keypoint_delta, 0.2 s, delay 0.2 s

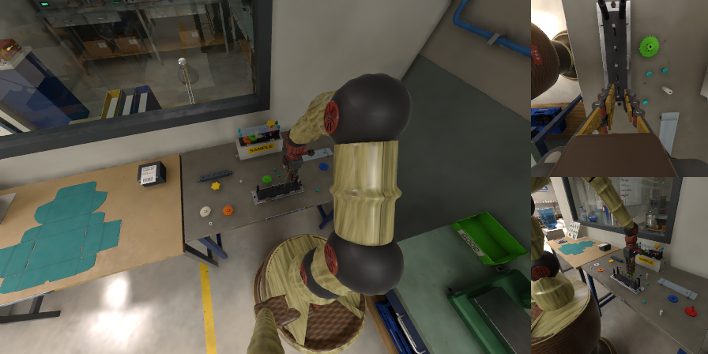R 124 761 492, 0 100 0, -27 0 96, 20. Base. Camera 892, 0 84 54, 100 0 0

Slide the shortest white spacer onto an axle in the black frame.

R411491518501500491498501505 B500500500
